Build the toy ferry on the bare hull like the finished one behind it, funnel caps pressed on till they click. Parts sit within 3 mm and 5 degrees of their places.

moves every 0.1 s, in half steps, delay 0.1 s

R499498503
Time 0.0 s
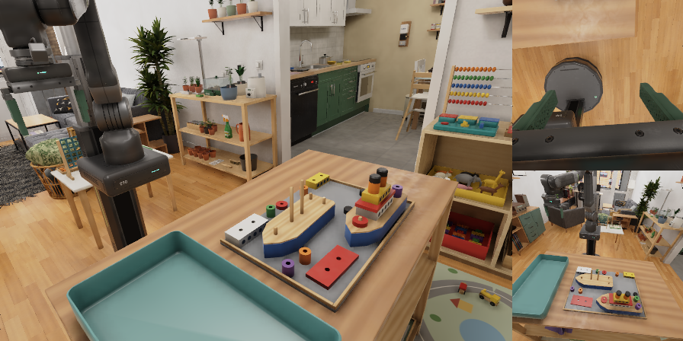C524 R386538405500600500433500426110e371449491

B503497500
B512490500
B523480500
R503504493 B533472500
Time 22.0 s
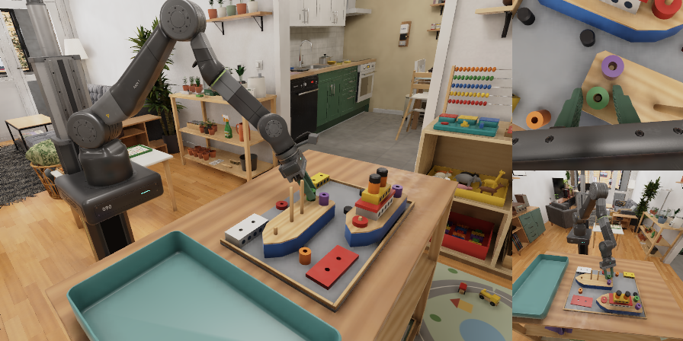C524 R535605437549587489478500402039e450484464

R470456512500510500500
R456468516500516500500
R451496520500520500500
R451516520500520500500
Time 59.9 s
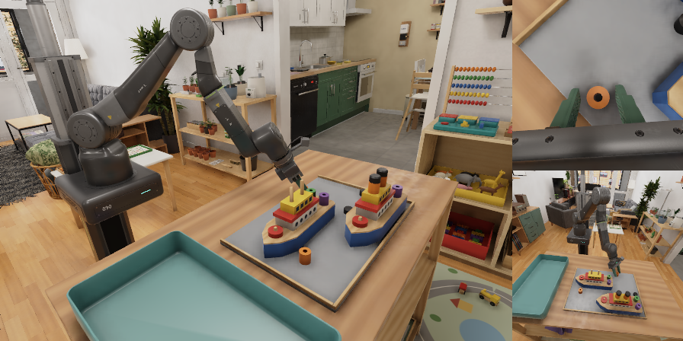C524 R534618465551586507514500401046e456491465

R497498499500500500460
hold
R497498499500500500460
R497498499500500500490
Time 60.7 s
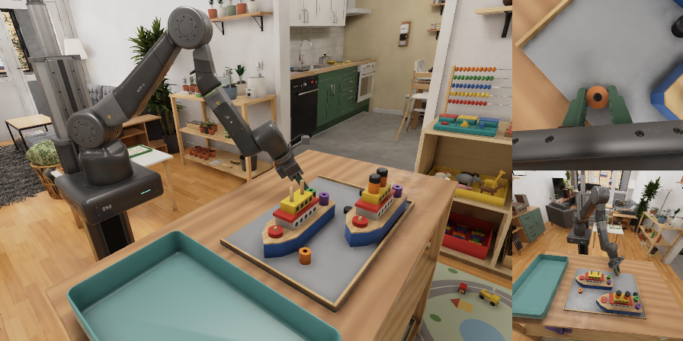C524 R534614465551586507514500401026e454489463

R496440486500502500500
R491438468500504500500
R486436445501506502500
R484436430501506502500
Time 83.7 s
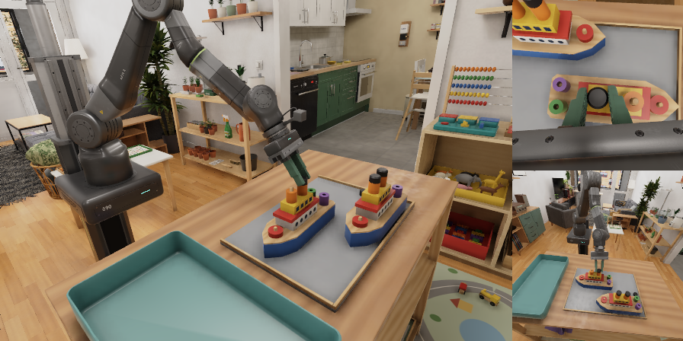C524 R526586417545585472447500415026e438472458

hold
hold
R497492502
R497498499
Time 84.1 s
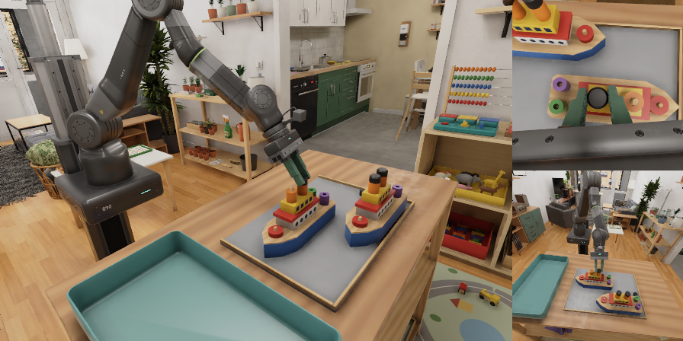C524 R526586417546584472447501415026e438472458

hold
hold
hold
R497498499
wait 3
R497498499
hold
hold
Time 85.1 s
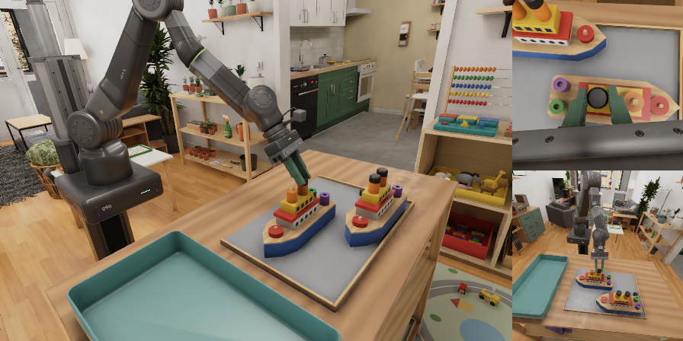C524 R526586417546584472447501415026e438472458

hold
hold
R497498499500500500513
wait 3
R496488500
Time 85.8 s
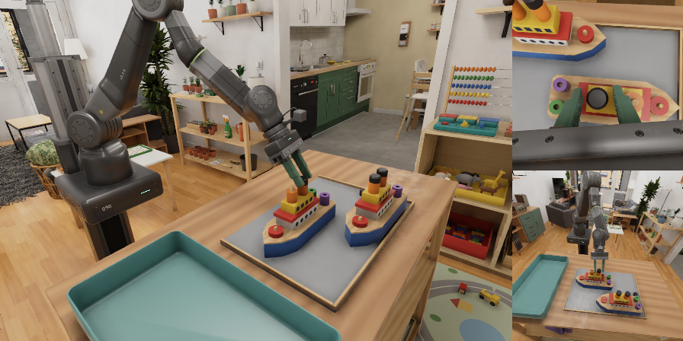C524 R526586417546584472447501415039e438472458

R496468500
R497446502
R502426506500498500500
R518438517500488500500
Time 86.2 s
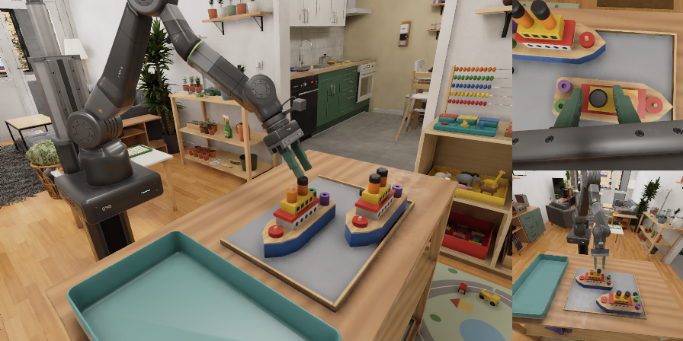C524 R526575418546584472448501415039e433468460

R540474533500476500500
R559510543500468500500
R563534547500464500500
R563544550499462498500
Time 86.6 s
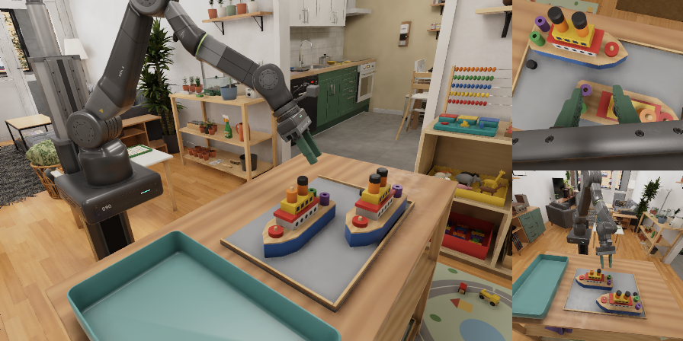C524 R538576427551584483468501405039e438472461

R560546549499462498500
R560546549500462500500
R560546549500462500500
R561546551499462498500
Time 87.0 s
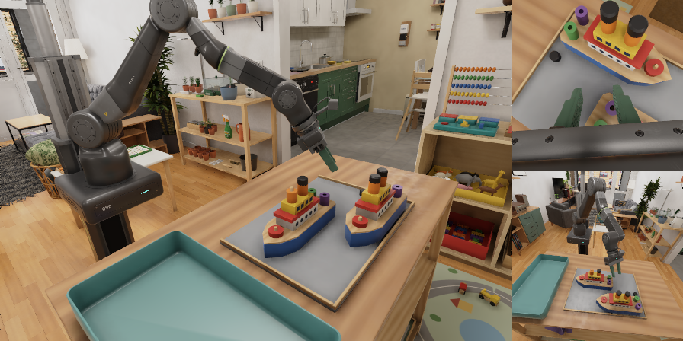C524 R553587438554584498497500400039e449483462

R560546549499464498500
R560548549500464500500
R560546549500462500500
R556544547501462497500
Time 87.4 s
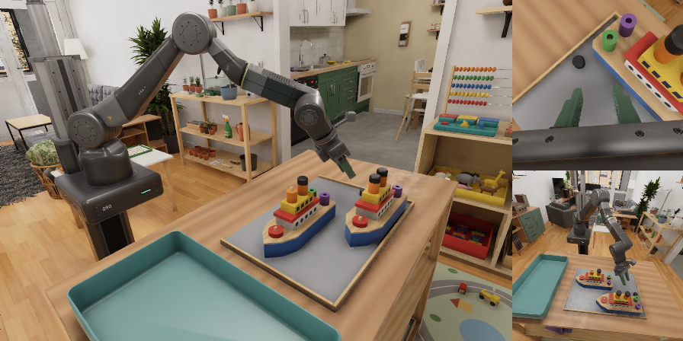C524 R567598449552584513525500403039e460498463

R552542545501466497500
R543534537500472500500
R529524527500480500500
R517512515501488497500
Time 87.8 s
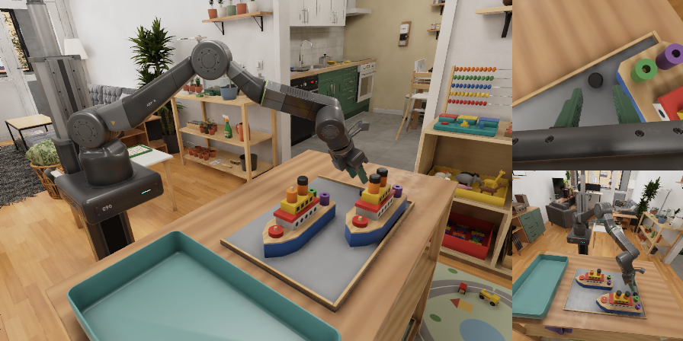C524 R577606457548584524545500411039e468512464

hold
hold
hold
hold
R504514502
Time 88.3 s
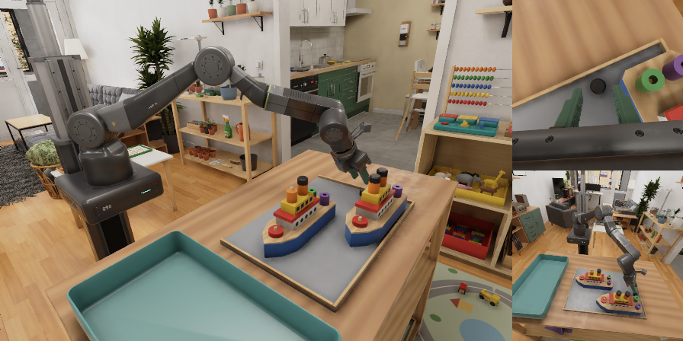C524 R578607458549584525547499412039e469514463

R509532506501500502500
R514546510
R516546511
R513538509
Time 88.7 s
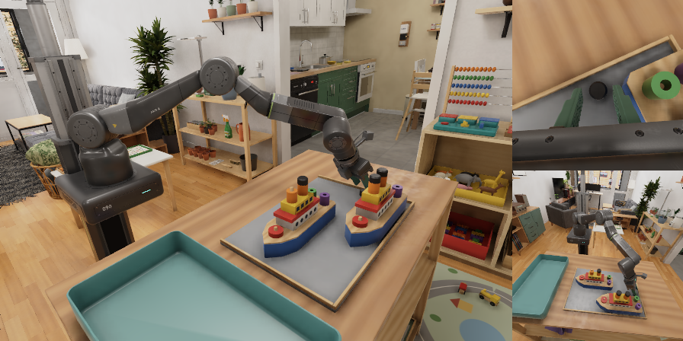C524 R581616460548584526547500412039e472524464

R508526505
R503510501
R498502501
hold
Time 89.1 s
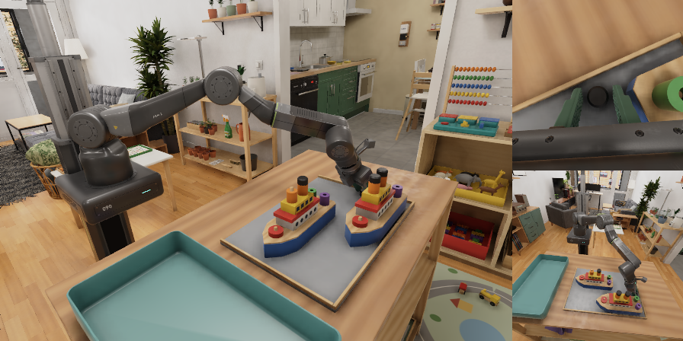C524 R583620460548584526547500412039e473528465

R497496499500500500461
hold
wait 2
R498498501
hold
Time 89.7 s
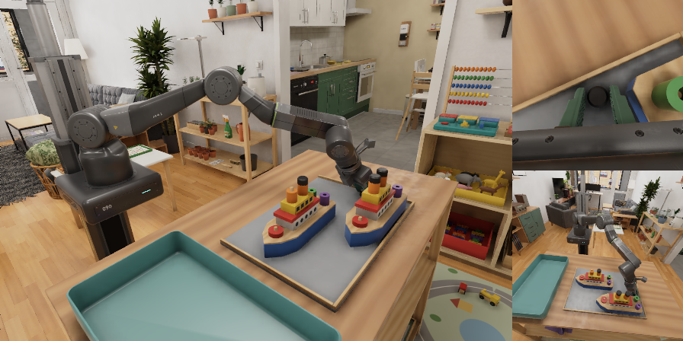C524 R583620460548584526547500412026e473528465

R497488499
R497472499
R496450498
R493430497
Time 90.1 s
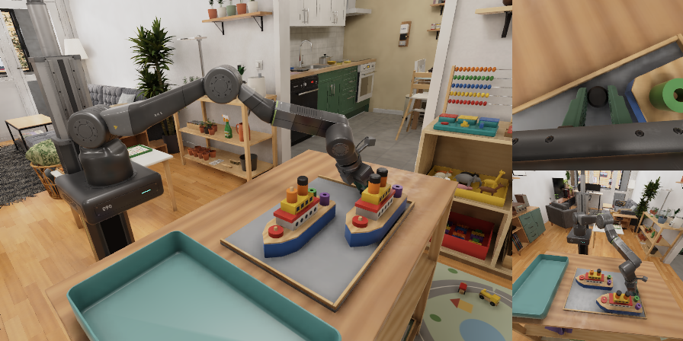C524 R583616460548584526547500412026e472524465

R481420486500504500500
R462424470500506500500
R441434457500508500500
R429444448500510500500
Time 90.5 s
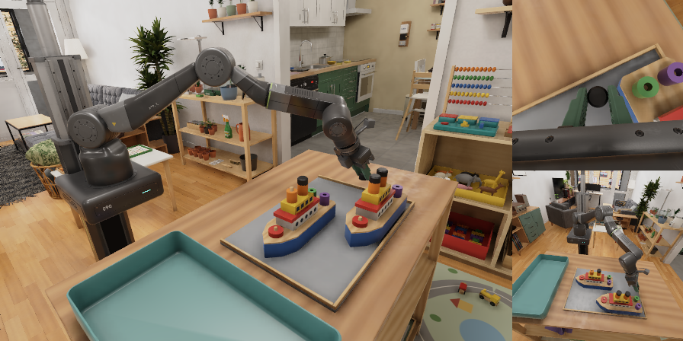C524 R577600455549584524544500410026e465507462

R423454443500512500500
R421458439501512502500
R421460439501512502500
R420460437498512501500
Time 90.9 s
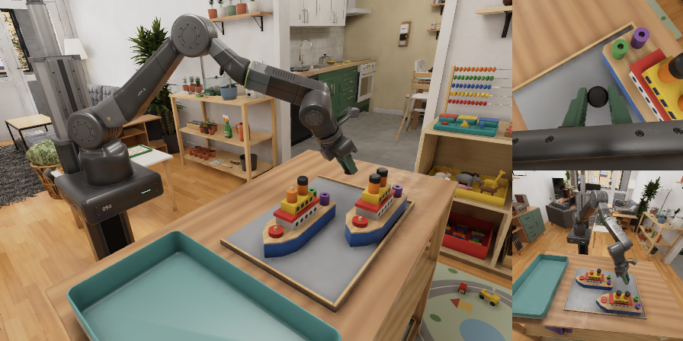C524 R560590443551584520536501407026e454489457

R420460437498512501500
R421460439500512500500
R420460437500512500500
R420460437500512500500
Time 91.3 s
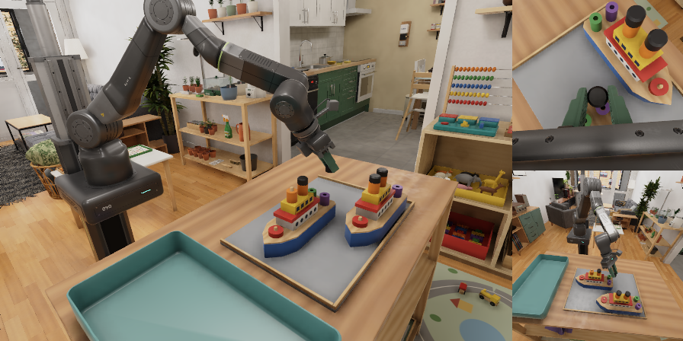C524 R543582429553584515527500404026e441476452

R420460437500512500500
R418462439499512503500
R424478444499510503500
R435506451500510500500
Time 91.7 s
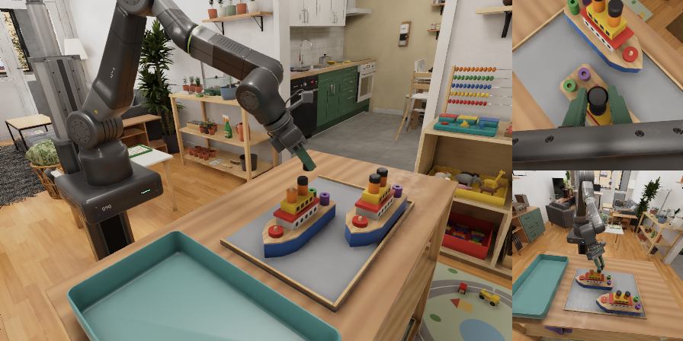C524 R525573415553584510518500402026e429467448

R457528466
R481536486500502500500
R494528499
R497512502
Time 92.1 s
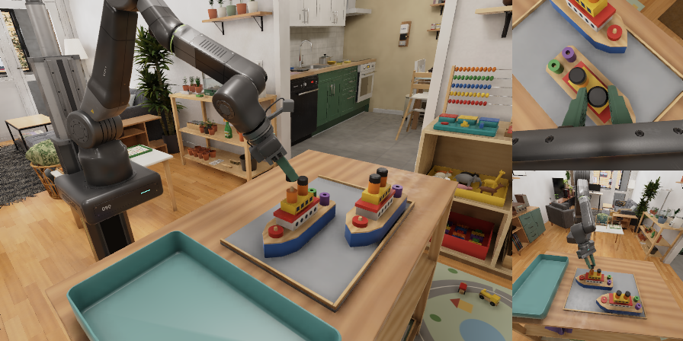C524 R518580409554584508514500401026e429468445

hold
hold
hold
R500504500
R503510501
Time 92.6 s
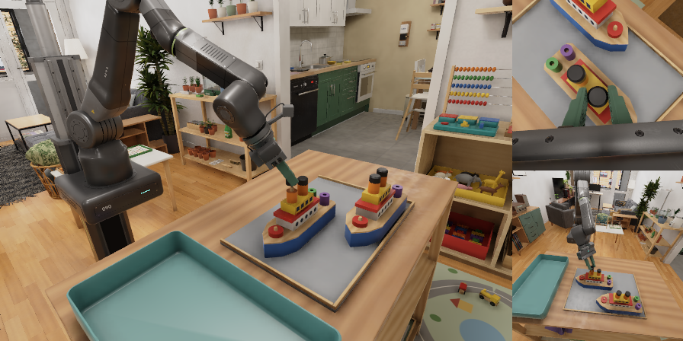C524 R518581410554584508514500401026e429468445

R503512501
R498512501
R497512499
R498514501
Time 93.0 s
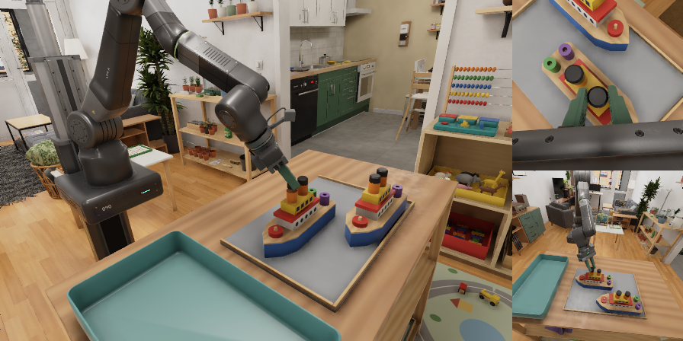C524 R518583410554584508514500401026e431470444

R498514501
R500512500
R500516500500502500500
R501518502
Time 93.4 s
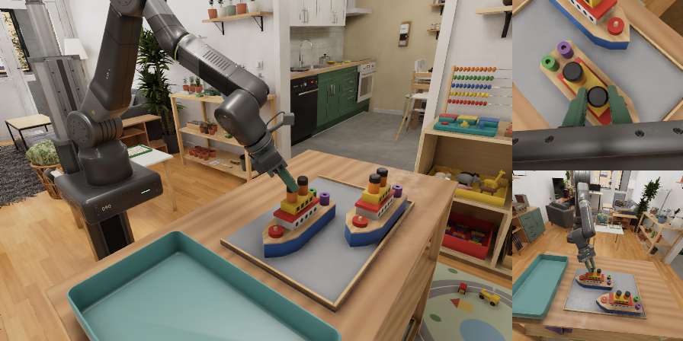C524 R518585410555583508514500401026e432471443

R501518502
hold
R500510500
R498502501
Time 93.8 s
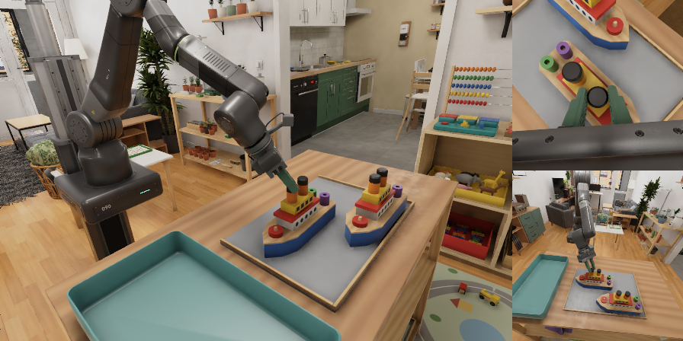C524 R518586410555583507513500401026e432471443

R498496501
R498494501
R498492501
hold
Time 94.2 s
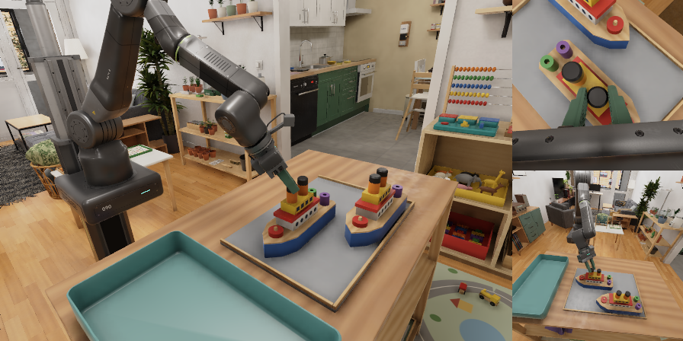C524 R518586410554584507513500401026e432471444

hold
R497498502
hold
hold
hold
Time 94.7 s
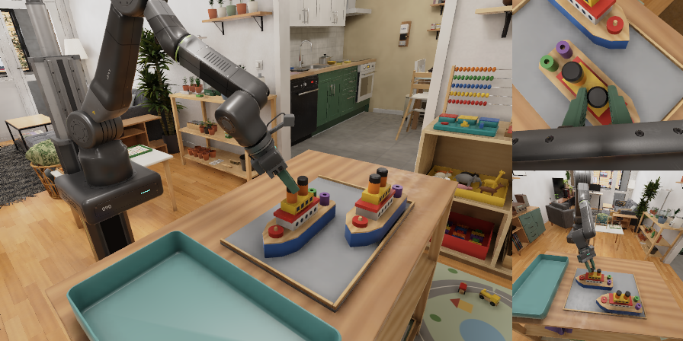C524 R518586410554584507513500401026e432470444

R498498501
hold
hold
hold
R498498501500500500513
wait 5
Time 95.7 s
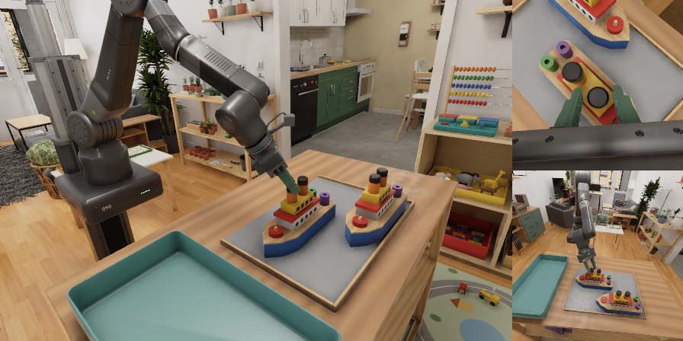C524 R518586410554584507513500401039e432470444

R497494499
R497478499
R493460500
R477444498
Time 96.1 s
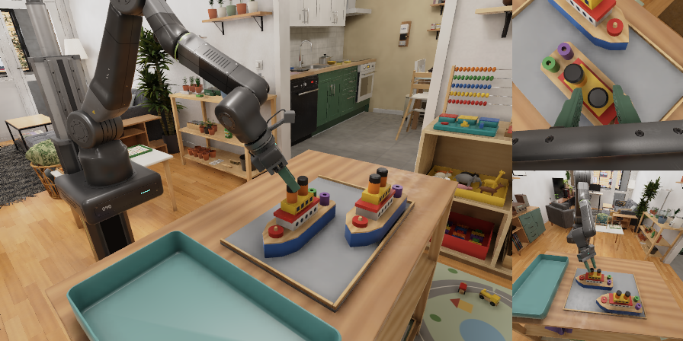C524 R518581410554584507513500401039e429468445

R458438494500498500540
R434444490500498500540
R415454490500500500540
R413460490500500500540
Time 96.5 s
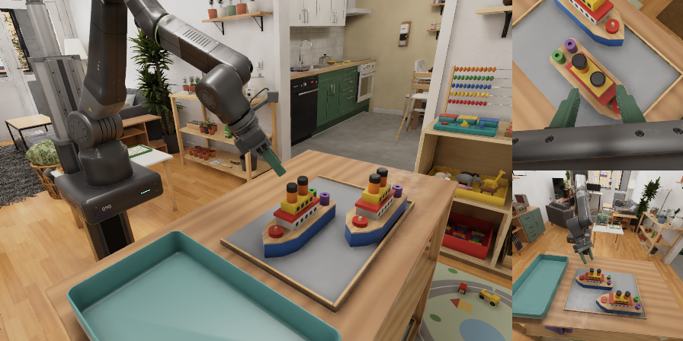C524 R505569408554584507514500401069e416460447

R421468489500500500540
R442478492500500500531
R462484496
R481492500
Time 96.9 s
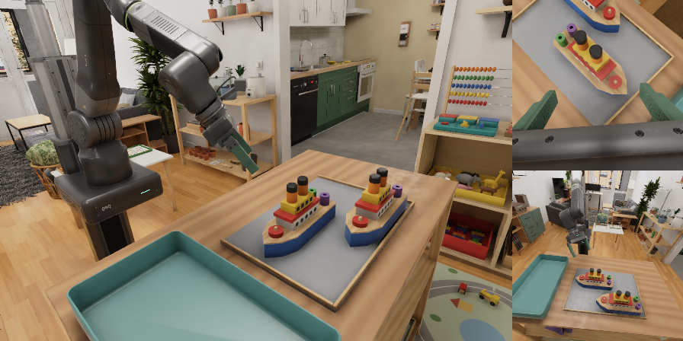C524 R491564406554584508514500401110e406455449

hold
hold
hold
R497498499
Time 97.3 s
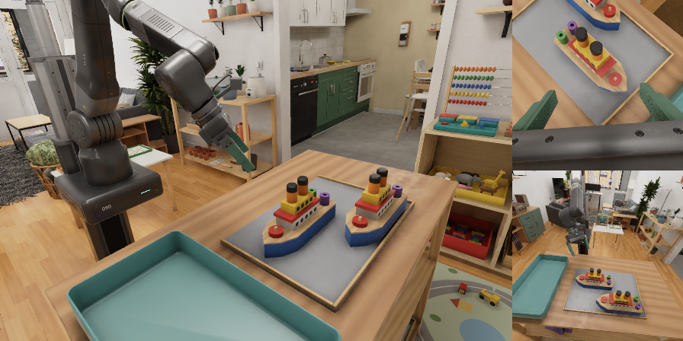C524 R491564406554584508514500401110e405455449

hold
hold
hold
hold
